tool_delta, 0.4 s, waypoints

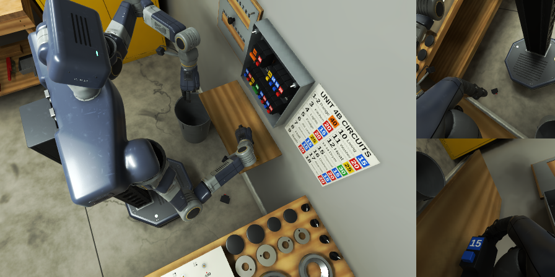R 220 1072 456, 44 87 24, -34 -9 94, 68, tips 15 4 124, 24 87 125, 6 87 125, -10 43 56, -22 42 51. L -62 844 603, 4 92 39, 3 -39 92, 96, tips 15 13 123, 24 -101 126, 6 -106 125, -10 -40 66, -22 -39 60. Base. Camera 1989, 3 92 39, 100 -3 0

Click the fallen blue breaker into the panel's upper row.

R498499477494524535485t507568472i497466494m500466489r500500500l500500500 L500500500t500500500i500496498m500500500r500500500l500500500 B500500500
